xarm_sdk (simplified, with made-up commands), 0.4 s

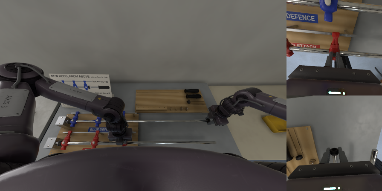R 348 -431 80, 0 0 -100, -100 -1 0, 26. L 218 110 104, -19 0 -98, 1 -100 0, 10. Base. Head 0 56. Camera 126 -2 709, 56 0 -83, 0 -100 0
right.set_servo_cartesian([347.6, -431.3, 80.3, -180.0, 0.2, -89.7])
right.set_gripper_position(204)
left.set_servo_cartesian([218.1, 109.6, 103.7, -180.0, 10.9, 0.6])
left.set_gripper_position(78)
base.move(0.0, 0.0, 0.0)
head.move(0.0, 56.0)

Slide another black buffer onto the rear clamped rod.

right.set_servo_cartesian([347.4, -405.5, 80.2, -179.9, 0.1, -89.7])
right.set_gripper_position(128)
left.set_servo_cartesian([218.3, 109.7, 104.2, -180.0, 10.9, 0.5])
left.set_gripper_position(0)
base.move(0.0, 0.1, 0.0)
head.move(0.0, 55.9)
